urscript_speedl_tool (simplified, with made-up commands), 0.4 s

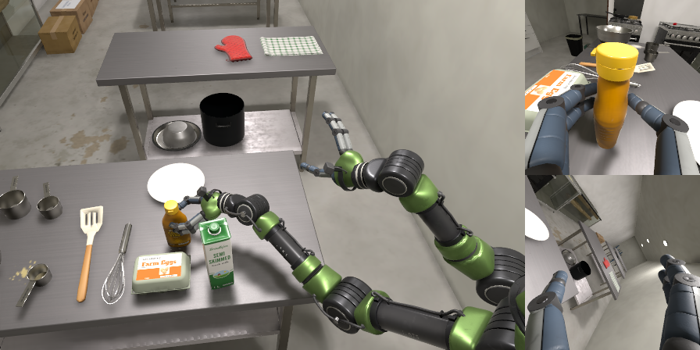R 145 575 704, -53 0 85, 34 -92 21, 126, tips 0 -75 146, 12 74 147, -12 74 147. L -240 833 666, -93 31 -22, -23 0 97, 38, tips 0 27 144, 12 -26 146, -12 -29 147. Camera 943, 1 70 71, 100 -1 0

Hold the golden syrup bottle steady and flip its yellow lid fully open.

right: speedl(in_tool([0.000, 0.000, 0.000, 0.00, 0.00, 0.00]), a=5)
right: rq_move(0)
right: set_thumb([0.000, 0.000, 0.000])
right: set_index([0.000, 0.000, 0.000])
right: set_middle([0.000, 0.000, 0.000])
left: speedl(in_tool([0.034, 0.000, -0.012, 0.00, 0.00, 0.00]), a=5)
left: rq_move(209)
left: set_thumb([0.000, 0.000, 0.000])
left: set_index([0.000, 0.004, -0.001])
left: set_middle([0.000, 0.003, 0.000])
